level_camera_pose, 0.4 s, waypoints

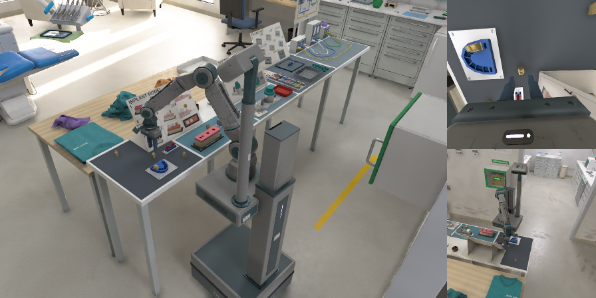R -344 1108 1487, 0 100 0, -78 0 62, 28. Base. Camera 1179, 2 60 80, 100 -3 0
R414777622500600500422500562028 B500500500

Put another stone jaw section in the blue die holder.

R414788622500600500420500560028
